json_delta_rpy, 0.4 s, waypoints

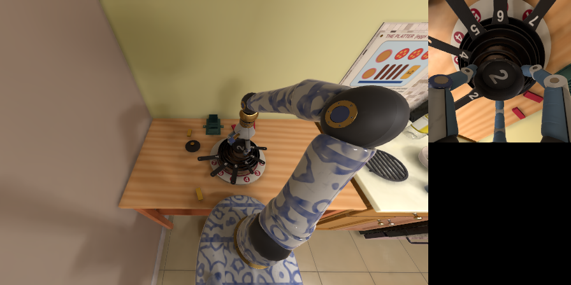R 451 15 137, 0 0 -100, 96 26 0, 81, tips 0 -51 147, 42 24 146, -40 23 146. Base. Head 0 52. Camera 16 151 707, 62 0 -78, 0 -100 0

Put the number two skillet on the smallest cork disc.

{"arm": {"position": {"x": -2.4, "y": -2.2, "z": -18.1}, "grip": 0.47, "thumb": {"thumb_x": 0.0, "thumb_y": 20.5, "thumb_z": -3.1}, "index": {"index_x": -26.4, "index_y": -15.0, "index_z": -6.7}, "middle": {"middle_x": 26.3, "middle_y": -15.3, "middle_z": -7.8}}, "base": {"forward": 0.0, "left": 0.9, "turn_left": 0.0}}
